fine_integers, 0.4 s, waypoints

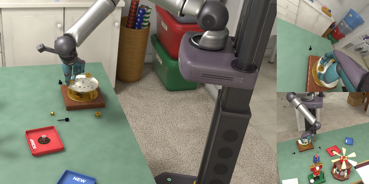R 576 15 99, 0 0 -100, -7 -100 0, 30, tips 15 24 125, 24 69 125, 6 69 125, -10 40 66, -21 39 60. Base. Camera 260 1416 977, 2 -84 -54, -99 -9 11
57616,1471,9895,-31377,1171,-10,2990,1456,2413,12461,2378,6922,12524,631,6884,12544,-1011,4032,6638,-2105,3889,5965,0,0,0

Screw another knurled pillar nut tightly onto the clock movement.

57432,1450,9867,-27880,-14439,31,3025,1471,2349,12460,2375,6905,12520,642,6937,12545,-1016,4039,6630,-2077,3879,5971,-89,-13,-2
